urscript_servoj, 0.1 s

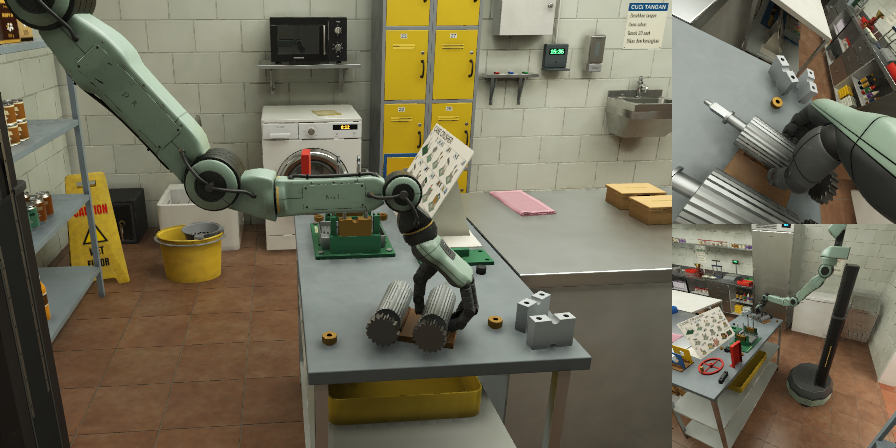R joints 7 33 60 -7 -67 17, 751 -85 896, -17 8 -98, 91 -38 -19, 49, tips 21 22 149, 27 90 150, 5 90 150, -16 90 145. Torso joints 772. Base. Camera 432 -1122 1460, 11 94 -33, 99 -11 0
servoj([0.1235, 0.5745, 1.0438, -0.1245, -1.1780, 0.2950])
rq_move(146)
set_thumb([0.021, 0.022, 0.149])
set_index([0.027, 0.090, 0.150])
set_middle([0.005, 0.090, 0.150])
set_ring([-0.016, 0.090, 0.145])
set_torso([0.772])
set_base([0.000, 0.000, 0.0000])

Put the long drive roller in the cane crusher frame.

servoj([0.1154, 0.5650, 1.1504, -0.1150, -1.2591, 0.2554])
rq_move(180)
set_thumb([0.023, 0.057, 0.139])
set_index([0.026, 0.068, 0.145])
set_middle([0.006, 0.078, 0.147])
set_ring([-0.016, 0.085, 0.144])
set_base([0.000, 0.000, 0.0006])
